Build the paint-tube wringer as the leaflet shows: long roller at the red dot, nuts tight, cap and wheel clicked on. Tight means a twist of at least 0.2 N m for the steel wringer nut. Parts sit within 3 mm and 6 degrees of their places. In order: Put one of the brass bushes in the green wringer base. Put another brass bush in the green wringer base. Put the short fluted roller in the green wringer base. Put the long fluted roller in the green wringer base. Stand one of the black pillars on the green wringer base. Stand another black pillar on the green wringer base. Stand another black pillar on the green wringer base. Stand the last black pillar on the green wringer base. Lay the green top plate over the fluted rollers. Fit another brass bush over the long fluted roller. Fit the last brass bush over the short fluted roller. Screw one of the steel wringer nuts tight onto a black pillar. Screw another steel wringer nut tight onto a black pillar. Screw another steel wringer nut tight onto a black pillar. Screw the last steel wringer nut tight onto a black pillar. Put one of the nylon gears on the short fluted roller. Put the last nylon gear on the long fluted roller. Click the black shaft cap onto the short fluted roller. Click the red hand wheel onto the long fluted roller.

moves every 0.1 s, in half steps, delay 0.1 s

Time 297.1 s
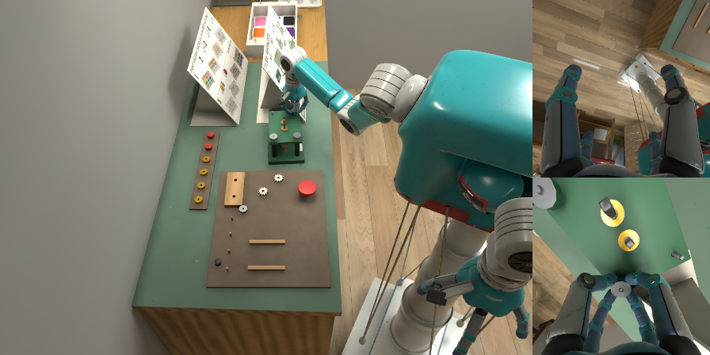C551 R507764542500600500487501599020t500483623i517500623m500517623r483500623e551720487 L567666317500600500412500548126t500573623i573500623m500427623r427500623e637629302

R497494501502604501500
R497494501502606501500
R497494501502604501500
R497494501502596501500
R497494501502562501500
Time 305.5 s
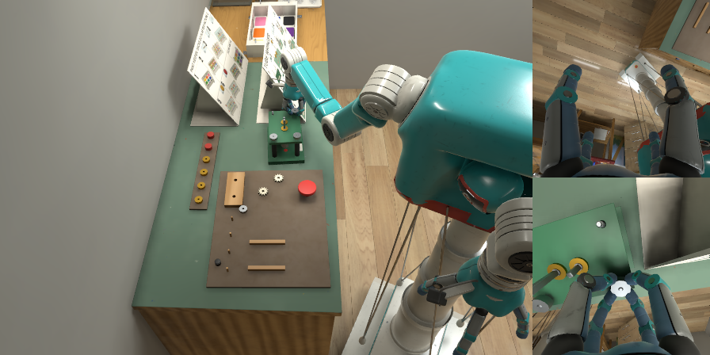C551 R507764542501600500585500552021t500482623i517500623m500517623r482500623e539724479 L567666317500600500412500548126t500573623i573500623m500427623r427500623e637629302

R498496499500488500500t500497500i503500500m500503500r497500500
R500496500500474500500t500496500i504500500m500503500r496500500
R502498501500456500500t500495500i506500500m500506499r495500500
R502500501500430500500
R502498501498406499500
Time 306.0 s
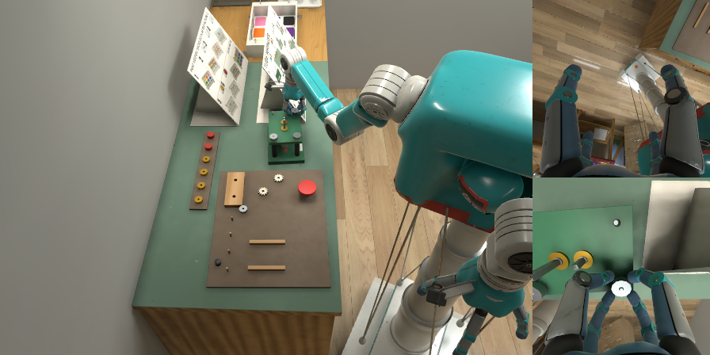C551 R506763542500600500569500572032t500477623i522500623m500522623r477500623e541724480 L567666317500600500412500548126t500573623i573500623m500427623r427500623e637629302

R501498503498392499500m500501500
R502500501498392499500
R500498500500392500500
R502498501500392500500
R502498501498392499500
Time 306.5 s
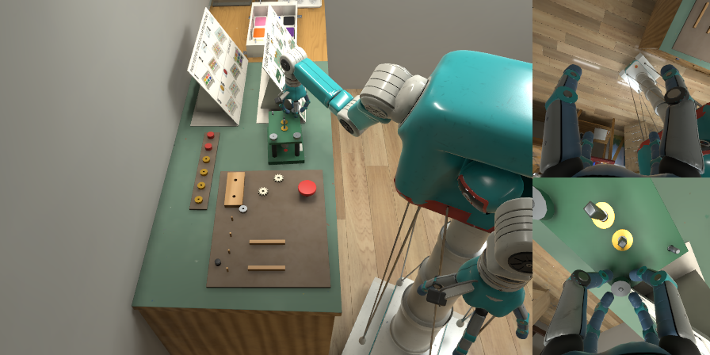C551 R506763542500600501479499598035t500476623i524500623m500524623r476500623e551721486 L567666317500600500412500548126t500573623i573500623m500427623r427500623e637629302

R502498501498392499500e527482523
R500498500498392499500
R500498500498392499500
R500498500498394499500
R502498501498392499500
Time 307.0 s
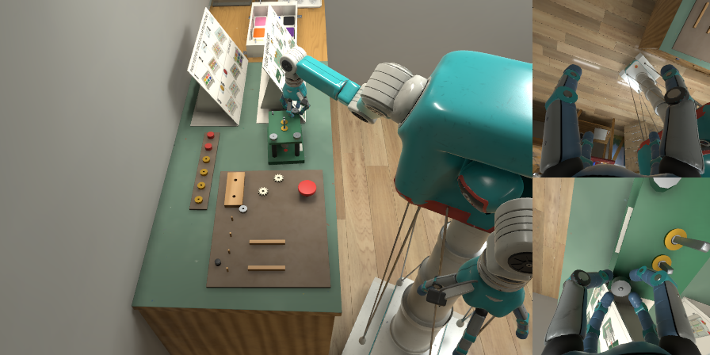C551 R506763542500600500406500535035t500476623i524500623m500524623r476500623e559715493 L567666317500600500412500548126t500573623i573500623m500427623r427500623e637629302

R502498501500390500500e519476520
R500498500500392500500
R500498500498392499500
R499496502498390499500
R501496503498392499500e511476518
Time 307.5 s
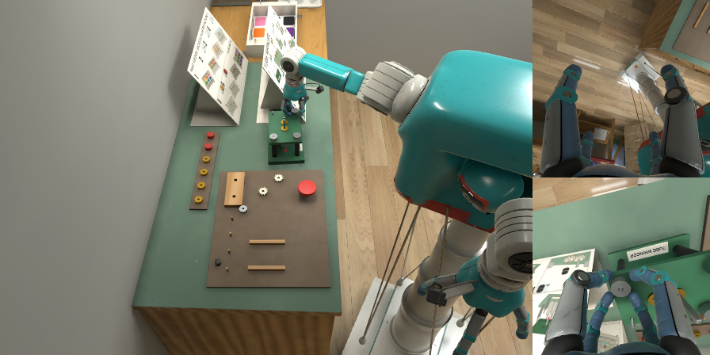C551 R506763542500600500415500448035t500476623i524500623m500524623r476500623e565708499 L567666317500600500412500548126t500573623i573500623m500427623r427500623e637629302

R502498501498392499500
R501500498498392499500
R500498500500392500500
R499496502500392500500e507478514
R501496503498390499500
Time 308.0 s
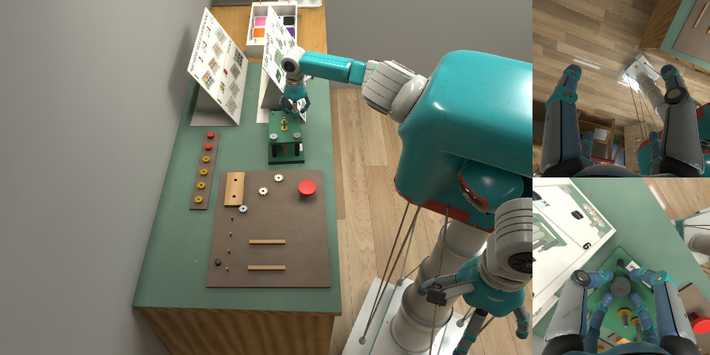C551 R506763542500600500508500400035t500476623i524500623m500524623r476500623e567701504 L567666317500600500412500548126t500573623i573500623m500427623r427500623e637629302

R500498500498392499500
R502498501498400499500
R500498500500436500500
R500498500500476500500
hold
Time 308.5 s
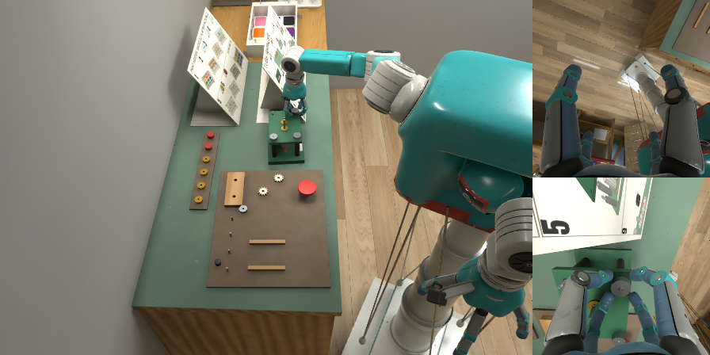C551 R506763542500600500576500435035t500476623i524500623m500524623r476500623e568695508 L567666317500600500412500548126t500573623i573500623m500427623r427500623e637629302

hold
Rt500504500i496500500m500496500r504500500
Rt500505500i495500500r505500500
R502498501500502500500t500505500i495500500m500496500r505500500
Rt500505500i495500500m500496500r505500500
R500498500500504500500t500505500i495500500m500496500r505500500
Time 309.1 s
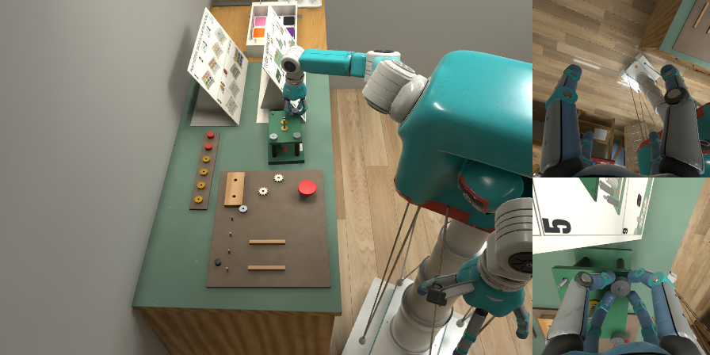C551 R506763542500600500576500435027t500480623i521500623m500521623r479500623e568695508 L567666317500600500412500548126t500573623i573500623m500427623r427500623e637629302

R500498500500508500500t500500499i495500500m500495500r501500500
R500498500500514500500t500499499i499500499m500498500r500500499
R500500500500524500500t500508497i490500495m500491496r511500495
R500498500500540500500t500515494i482500490m500483491r520500490e498516490
R500498500500560500500t500519491i476500486m500477486r526500486
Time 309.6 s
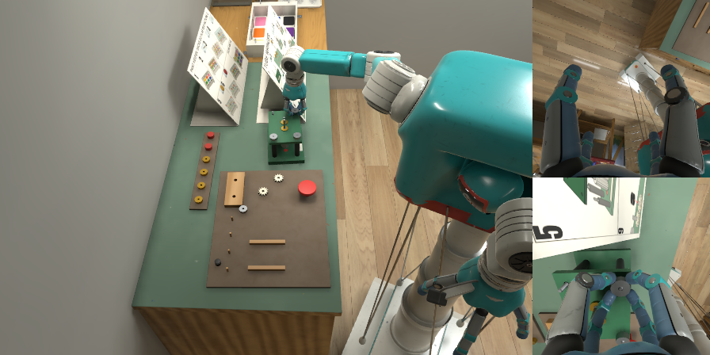C551 R506763542500600500568500427023t500482623i517500623m500518623r481500623e568695508 L567666317500600500412500548126t500573623i573500623m500427623r427500623e637629302

R500498500502580501500r524500486
R500496500502596501500i477500486
R500496500501604503500
R500496500501604503500e495528482
R500496500500604500500
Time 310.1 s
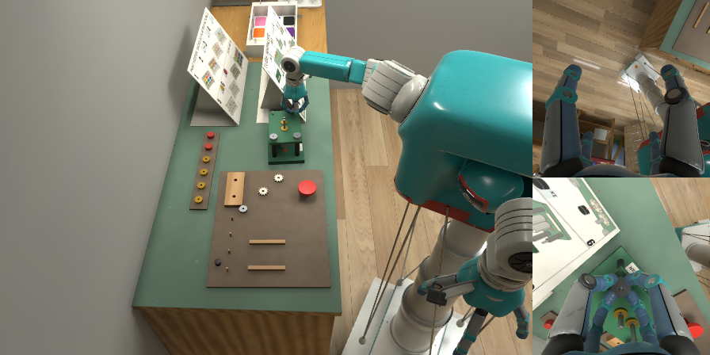C551 R506763542500600500499500400019t500484623i516500622m500517622r483500623e568701504 L567666317500600500412500548126t500573623i573500623m500427623r427500623e637629302

R500496500500604500500
R500496500502606501500
R500496500502606501500e486530478
R499496502500606500500
R499496502500604500500
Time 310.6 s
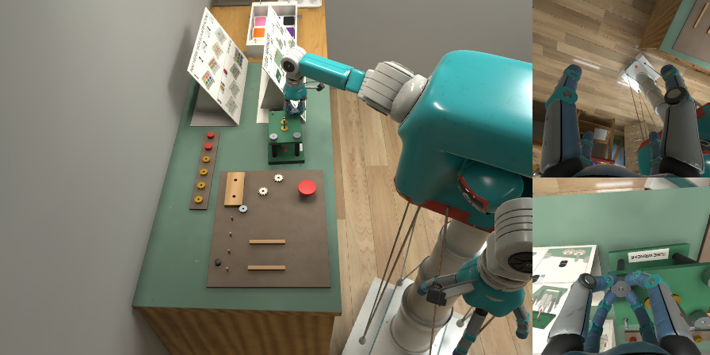C551 R507763542500600500417500444019t500484623i516500622m500517622r483500623e565708499 L567666317500600500412500548126t500573623i573500623m500427623r427500623e637629302

R499496502502604501500
R499496502502606501500
R499496502502606501500e477528474
R499496502502604501500
R499496502502604501500
